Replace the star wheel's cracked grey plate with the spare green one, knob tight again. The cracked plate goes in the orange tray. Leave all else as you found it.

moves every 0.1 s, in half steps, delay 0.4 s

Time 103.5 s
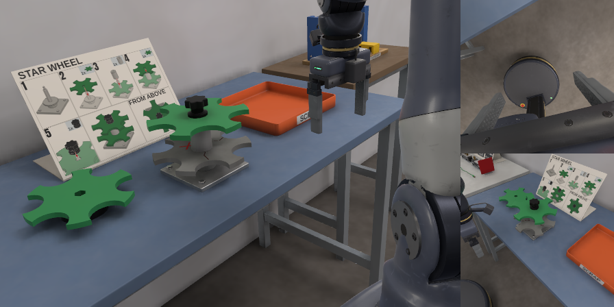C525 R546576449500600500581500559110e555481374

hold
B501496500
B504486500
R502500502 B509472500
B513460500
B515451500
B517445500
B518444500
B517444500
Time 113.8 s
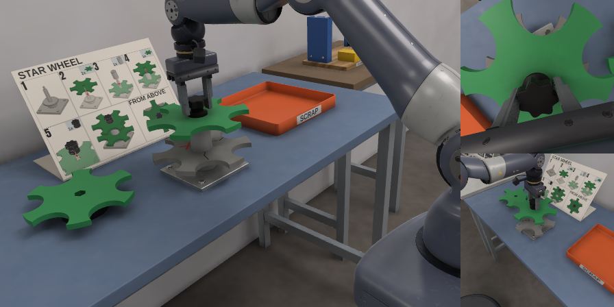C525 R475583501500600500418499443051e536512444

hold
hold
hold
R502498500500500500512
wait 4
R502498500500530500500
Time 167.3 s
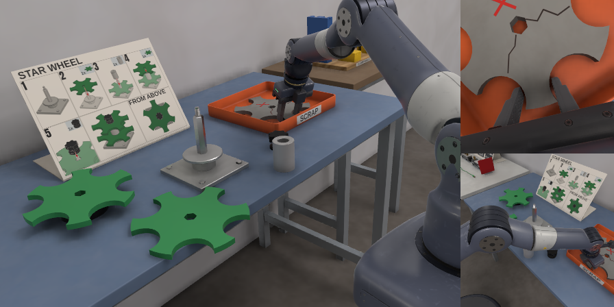C525 R535621573485594532591500542051e565535478

hold
hold
R502498498
hold
R502498498
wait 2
R502476500500500500510
R498452500
R482436493500494500500
R461436482500490500500
R438442467500486500500
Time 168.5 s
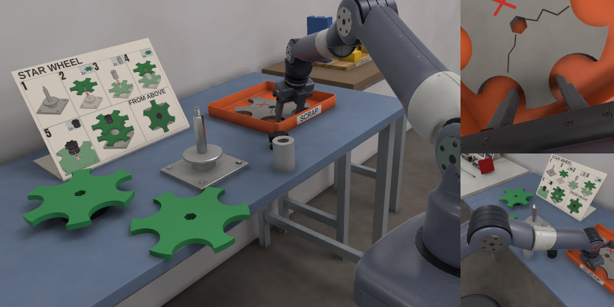C525 R535621573485593533591500542061e565535478

R420454454500484500500
R411466447500482500500
R411472443500482500500
R413476440500484502500
R413478436500484502500
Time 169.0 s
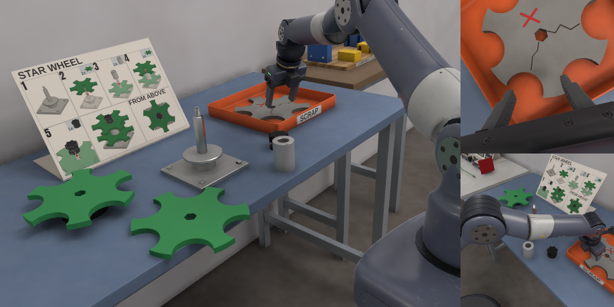C525 R527606570483593532588500548071e562528474

R415482434500482500500
R415484430500482500500
R419486428500482502500
R422488426500482502500
R424490424500484500500
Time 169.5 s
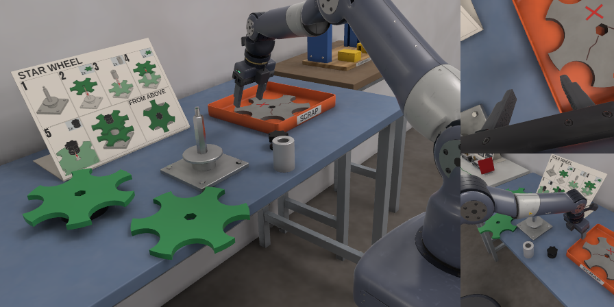C525 R503599554478593529579500561071e553521465

R424492422500484500500
R426492420500482500500
R430492418500482502500
R432496415500482502500
R434498413500484500500
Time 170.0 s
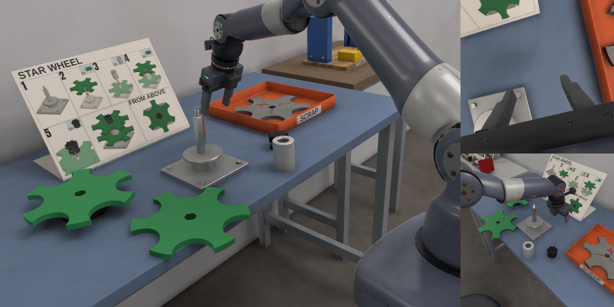C525 R480596535473593525568500573071e544516455

R436498413500484500500
R440500411500482502500
R442502409500482502500
R445504407500482500500
R447508405498484500500
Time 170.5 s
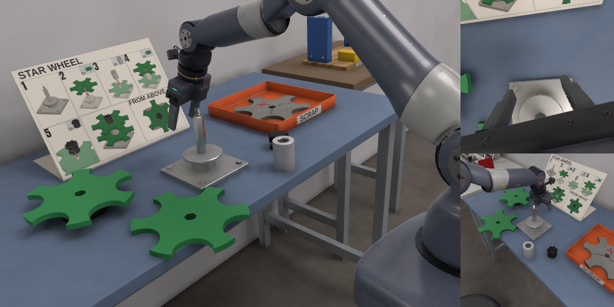C525 R460595513470593521555499583071e536513445

R449510403498484502500
R455512404500482502500
R459516402500482500500
R465524408500484500500
R472530421500486500500
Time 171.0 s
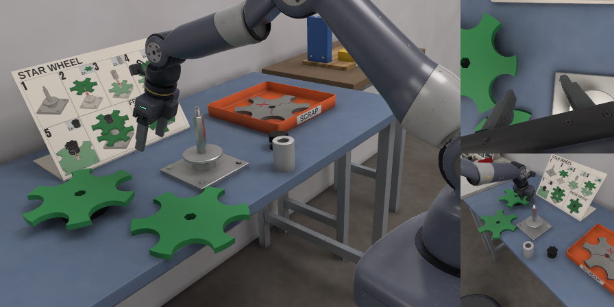C525 R444596488467593515541500591071e529511435

R485530447500488502500
R494528470500492502500
R499516488
hold
hold
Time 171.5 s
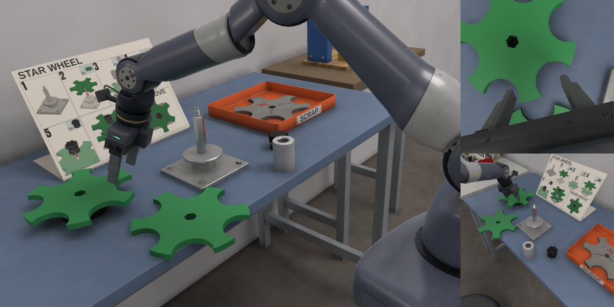C525 R432603463465593511527499596071e523512426

R504496500
hold
R500506498
R496520498500502500500
R496532498498504500500
R500538500
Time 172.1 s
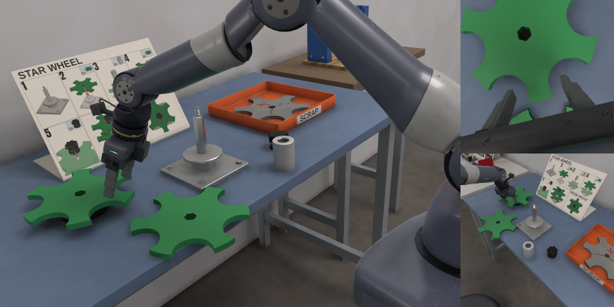C525 R431607459464593509524500597071e522513424

R502536500
R504530500
R502518500
hold
hold
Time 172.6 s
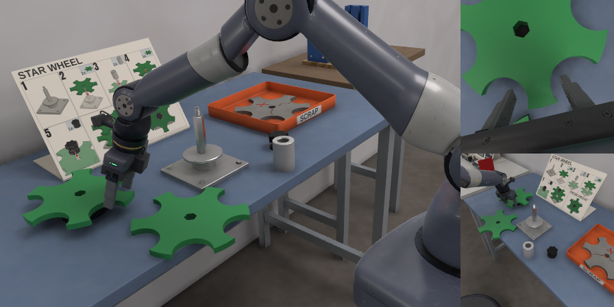C525 R430614459464593509525500597071e519517425

R504498498502500500460
R504498498502500500460
R502498500500500502460
R502498500500500502460
R502498500500500500460
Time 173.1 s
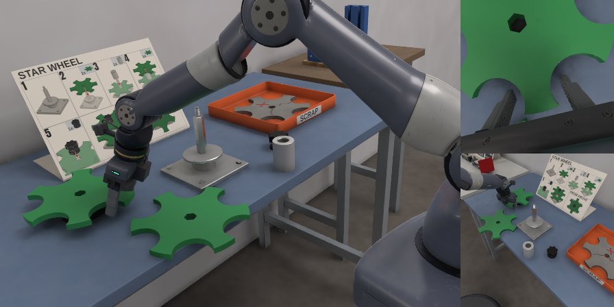C525 R430618459464593509525500597071e518519426

R502498498500500500490
R502498500500500500490
R502498500500500500490
hold
hold
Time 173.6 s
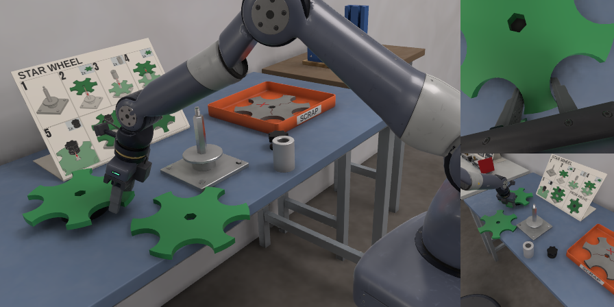C525 R430618459463593510526500597044e518519426

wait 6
R504482500
R504462502
R508432504500504502500
R518410507500508504500
R535402516502514504500
R553406523502518502500
R569416529500522502500
R579428532500522502500
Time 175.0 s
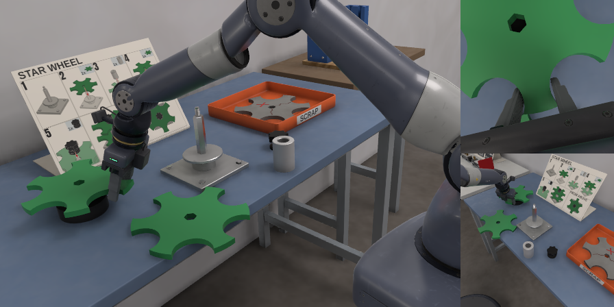C525 R431608460465593510527500596044e520516425

R586436538502524502500
R590444539502524502500
R594454539500524502500
R598460541500524502500
R602468543502522500500
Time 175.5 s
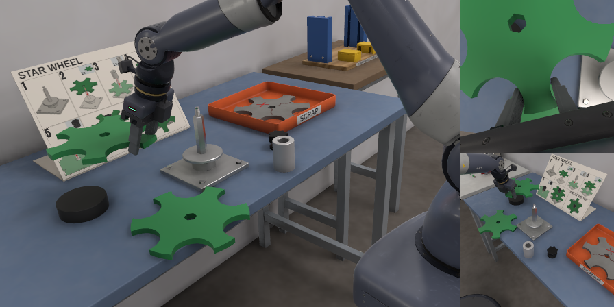C525 R448587467467593517545500589044e535500422

R602476543502522500500
R596486541502520502500
R586498536502516502500
R563510525502510500500
R535518514
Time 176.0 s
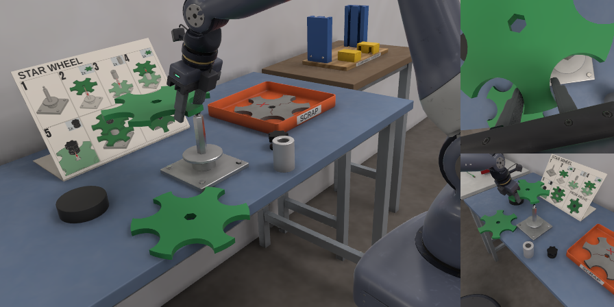C525 R474576478471593523564500577044e553489420

R516512507
R506504502
hold
hold
R500514498504500506500
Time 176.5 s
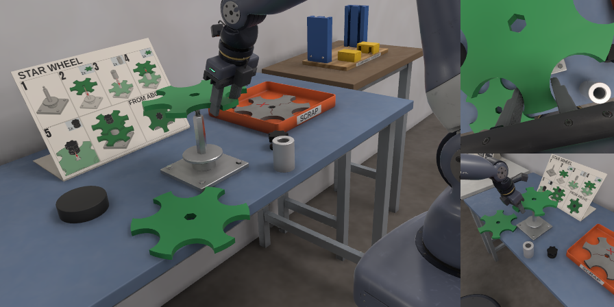C525 R490579485474593526571500570044e562486419

R500532498506500506500
R502538500504500504500
R502534500
R504526500
R502520500
R502522500
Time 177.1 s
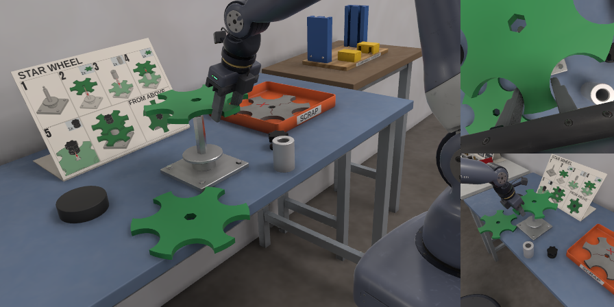C525 R490583485473592528571500570044e561486420

R502528498
R502538498
R502544500
R502550500502500502500
R502548500
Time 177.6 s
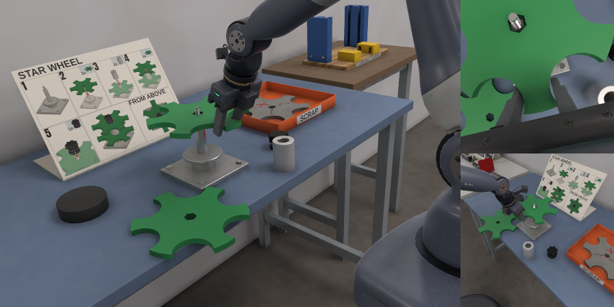C525 R490591485472592528571500570044e558488423

R502548498
R502544498
R502534500
R502522500
R502510500
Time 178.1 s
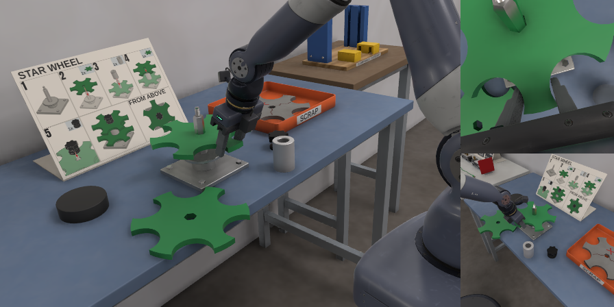C525 R490604485472592528571500570044e553492428

hold
hold
R502498498500500500528
hold
hold
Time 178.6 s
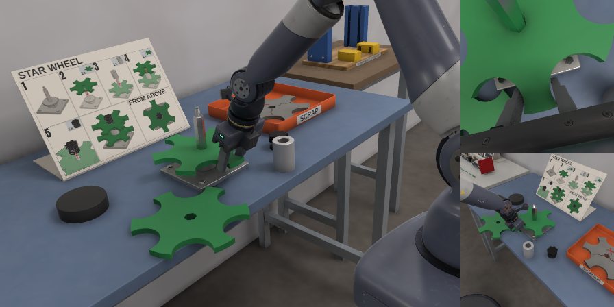C525 R490613485472592528571500570044e549495431

hold
hold
hold
hold
hold
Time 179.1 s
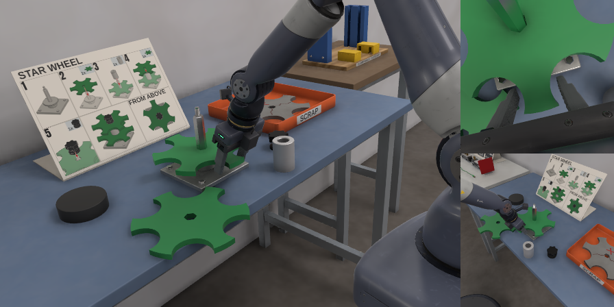C525 R490613485472592528571500570066e549495431

R502478500
R504456500
R514444503494504496500
R528444509488508491500
R553452519483510487500
R577464528479512483500
R588478532477514481500
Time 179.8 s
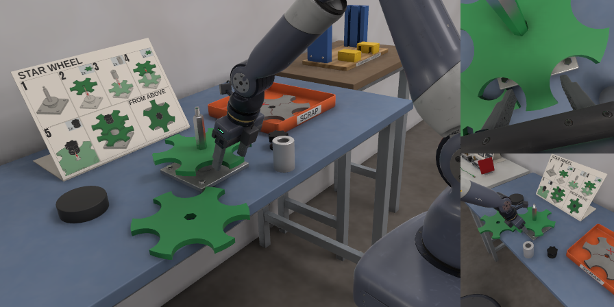C525 R491609485472592528571500570072e551493429

R590490533477516481500
R587498530479514481500
R575504526483512483500
R555510519487508487500
R533512512490506492500
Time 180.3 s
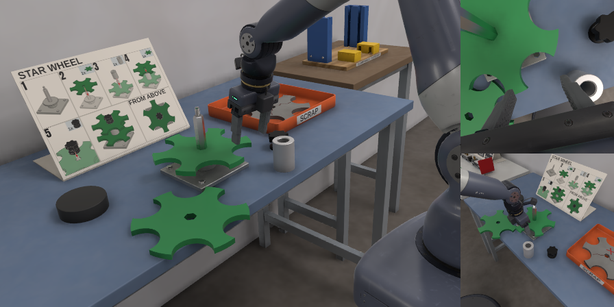C525 R506597490486598515578502563072e559490430

R516508505
hold
hold
hold
hold
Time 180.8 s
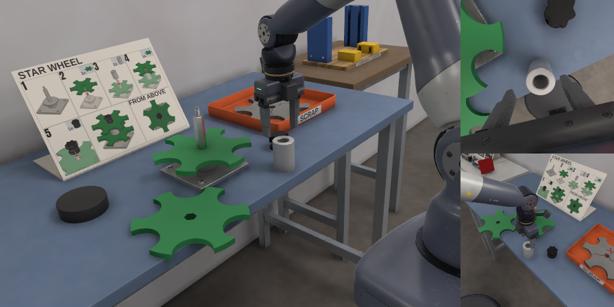C525 R523599496499600500584500555072e561493437

R502518500
R504538500
R502552500
R502554498
R502546498
R502532498
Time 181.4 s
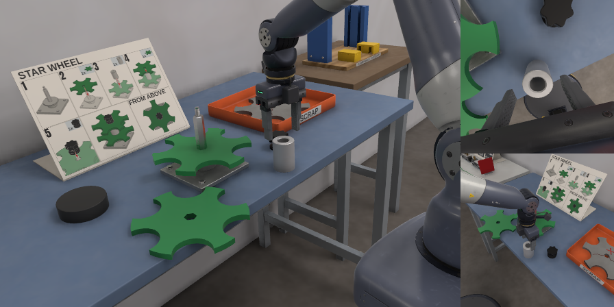C525 R523602497500600500584500554072e561494438

R502516498
hold
hold
R500498500500500500460
R500498500500500500460
